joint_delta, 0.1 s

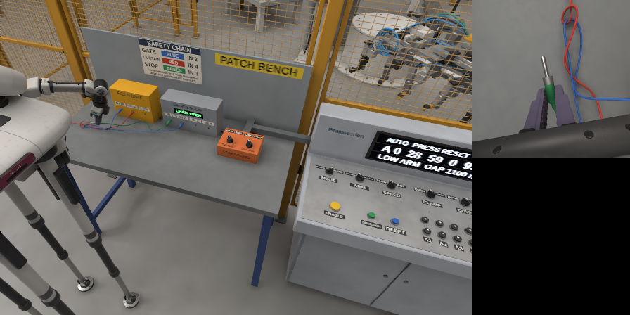R joints -67 114 89 122 -103 -96 -156, 626 95 997, -7 31 -95, 98 22 0, 13. Torso joints 641. Base. Camera -384 -934 1994, 69 18 -70, 29 -96 4

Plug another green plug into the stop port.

R526495481507526497606488 B500500500
